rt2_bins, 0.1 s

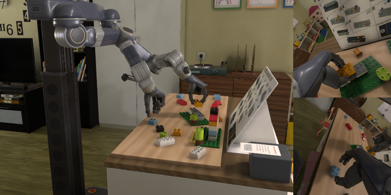R 383 -59 69, 0 0 -100, 28 96 0, 43, tips 15 18 124, 24 76 125, 6 76 125, -10 41 66, -21 39 60. L 567 83 96, -1 1 -100, -89 -45 1, 27, tips 15 -26 124, 24 -68 125, 7 -68 125, -10 -42 56, -22 -42 51. Base. Camera 716 -1288 456, -27 93 -24, 96 28 -1

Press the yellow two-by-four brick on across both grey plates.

0 128 128 128 128 128 128 141 128 128 128 128 128 128 128 128 128 128 128 128 128 128 128 128 128 128 128 128 128 224 128 128 128 128 128 128 128 128 128 128 128 128 128 128 128 128 128 128
